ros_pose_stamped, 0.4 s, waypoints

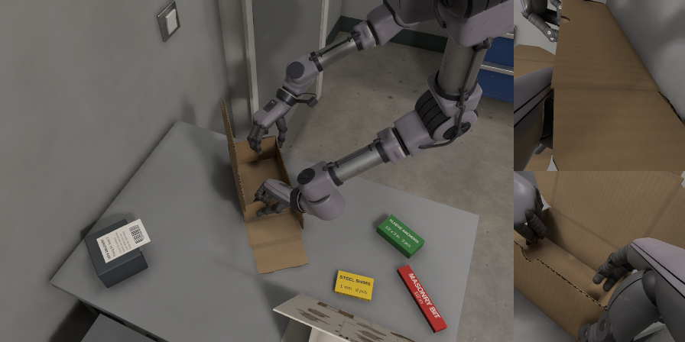R 259 -130 53, 13 31 -94, 95 24 21, 53, tips 14 12 125, 24 81 126, 5 80 125, -11 41 66, -27 38 59. L 325 57 22, 69 0 -72, -12 99 -12, 0, tips 9 -39 124, 21 -50 125, 5 -50 124, -12 -44 55, -28 -41 51. Base. Camera 424 706 1012, -9 -62 -78, -98 21 -5
right_pose: {position: {x: 0.2590, y: -0.1295, z: 0.0534}, orientation: {x: -0.593, y: -0.787, z: -0.164, w: 0.041}}
right_gripper: {position: 0.0534}
right_thumb: {thumb_x: 0.0141, thumb_y: 0.0122, thumb_z: 0.1246}
right_index: {index_x: 0.0236, index_y: 0.0809, index_z: 0.1256}
right_middle: {middle_x: 0.0050, middle_y: 0.0802, middle_z: 0.1252}
right_ring: {ring_x: -0.0114, ring_y: 0.0406, ring_z: 0.0656}
right_little: {little_x: -0.0271, little_y: 0.0379, little_z: 0.0595}
left_pose: {position: {x: 0.3254, y: 0.0566, z: 0.0223}, orientation: {x: -0.079, y: 0.924, z: -0.031, w: 0.372}}
left_gripper: {position: 0.0000}
left_thumb: {thumb_x: 0.0089, thumb_y: -0.0387, thumb_z: 0.1235}
left_index: {index_x: 0.0207, index_y: -0.0503, index_z: 0.1249}
left_middle: {middle_x: 0.0050, middle_y: -0.0503, middle_z: 0.1241}
left_ring: {ring_x: -0.0118, ring_y: -0.0435, ring_z: 0.0551}
left_little: {little_x: -0.0278, little_y: -0.0406, little_z: 0.0506}
base: {forward: 0.0000, left: 0.0000, turn_left: 0.000}

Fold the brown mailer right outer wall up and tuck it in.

right_pose: {position: {x: 0.2569, y: -0.1433, z: 0.0511}, orientation: {x: -0.524, y: -0.842, z: -0.128, w: -0.004}}
right_gripper: {position: 0.0588}
right_thumb: {thumb_x: 0.0146, thumb_y: 0.0101, thumb_z: 0.1246}
right_index: {index_x: 0.0236, index_y: 0.0829, index_z: 0.1256}
right_middle: {middle_x: 0.0050, middle_y: 0.0847, middle_z: 0.1252}
right_ring: {ring_x: -0.0115, ring_y: 0.0413, ring_z: 0.0643}
right_little: {little_x: -0.0271, little_y: 0.0379, little_z: 0.0596}
left_pose: {position: {x: 0.3167, y: 0.0528, z: 0.0076}, orientation: {x: -0.077, y: 0.930, z: -0.034, w: 0.359}}
left_gripper: {position: 0.0004}
left_thumb: {thumb_x: 0.0206, thumb_y: -0.0759, thumb_z: 0.1039}
left_index: {index_x: 0.0189, index_y: -0.0330, index_z: 0.1163}
left_middle: {middle_x: 0.0050, middle_y: -0.0346, middle_z: 0.1143}
left_ring: {ring_x: -0.0116, ring_y: -0.0425, ring_z: 0.0561}
left_little: {little_x: -0.0274, little_y: -0.0397, little_z: 0.0514}
base: {forward: 0.0002, left: -0.0001, turn_left: 0.000}
